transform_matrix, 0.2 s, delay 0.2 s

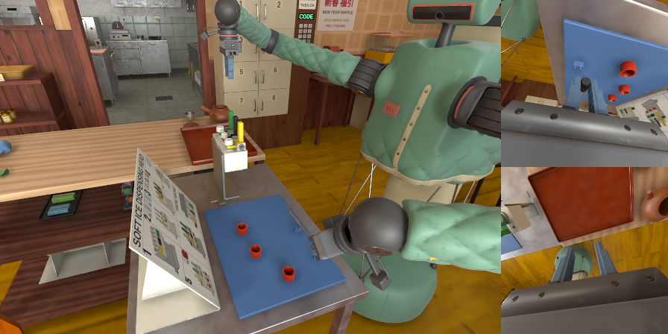R 624 -408 324, 0 0 -100, -15 -99 0, 36. L 671 254 67, -5 -57 -82, 100 -8 0, 14. Base. Camera 993 564 519, -37 -78 -50, -91 42 1
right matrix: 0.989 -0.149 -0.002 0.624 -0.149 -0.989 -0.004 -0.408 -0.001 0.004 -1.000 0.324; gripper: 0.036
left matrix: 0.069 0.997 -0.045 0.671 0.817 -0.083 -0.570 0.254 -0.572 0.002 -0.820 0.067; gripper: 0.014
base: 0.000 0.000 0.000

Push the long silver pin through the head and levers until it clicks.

right matrix: 0.989 -0.149 -0.002 0.625 -0.149 -0.989 -0.003 -0.409 -0.001 0.003 -1.000 0.323
left matrix: 0.080 0.995 -0.054 0.708 0.813 -0.097 -0.573 0.184 -0.576 0.002 -0.817 0.134; gripper: 0.000
base: 0.000 0.000 0.001
